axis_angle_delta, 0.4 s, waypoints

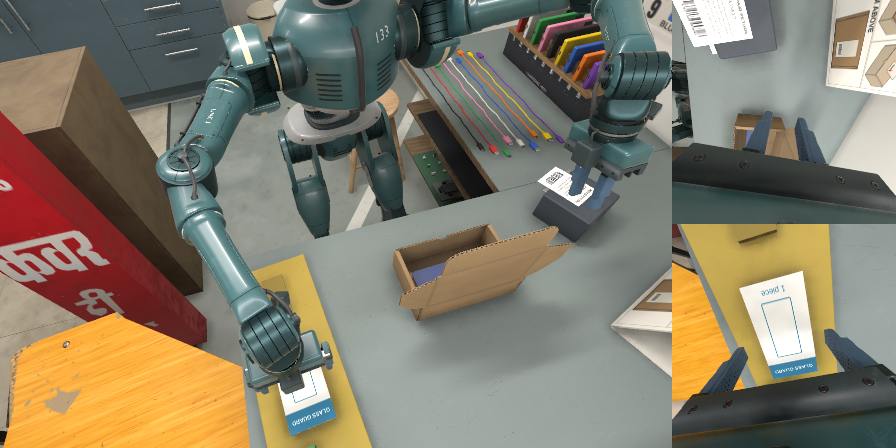R 615 -318 61, 0 0 -100, 2 100 0, 108. L 555 260 208, 22 -2 -98, 97 -8 22, 33. Base. Camera 801 -260 724, -57 15 -81, 34 94 -7

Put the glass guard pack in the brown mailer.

right position: 0.1 -0.1 -3.3; rotation: -0.25 -0.28 -0.93 0.1
base: 0.0 0.0 0.0
